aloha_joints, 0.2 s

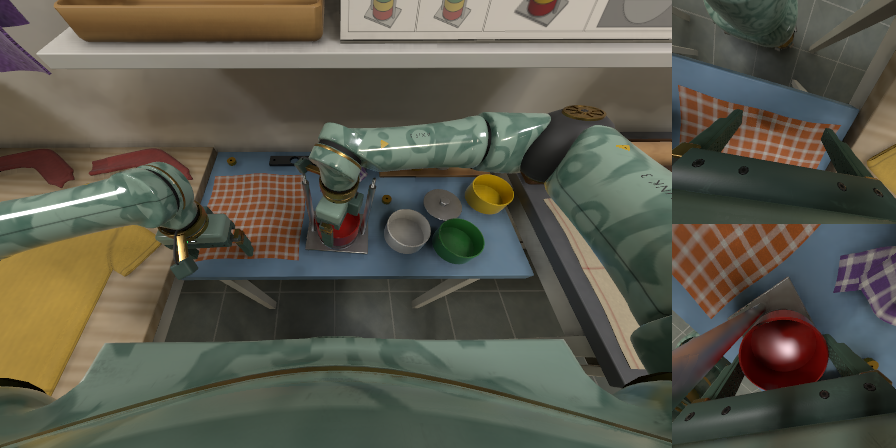R joints 88 15 -96 104 -135 101 -8, 414 -8 54, 0 0 -100, 92 -40 0, 101. L joints 66 64 -78 135 100 -106 106, 345 249 46, -1 0 -100, -5 100 0, 110. Torso joints 269. Base. Camera 161 0 505, 48 0 -88, -1 -100 0
[1.152, 1.115, -1.353, 2.357, 1.746, -1.847, 1.856, 1.00, 1.538, 0.260, -1.672, 1.813, -2.364, 1.771, -0.135, 0.92, 0.269, 0.000, 0.000, 0.000]

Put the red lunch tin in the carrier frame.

[1.152, 1.115, -1.353, 2.357, 1.746, -1.847, 1.857, 1.00, 1.531, 0.270, -1.670, 1.820, -2.367, 1.762, -0.133, 0.88, 0.269, 0.000, 0.000, 0.000]
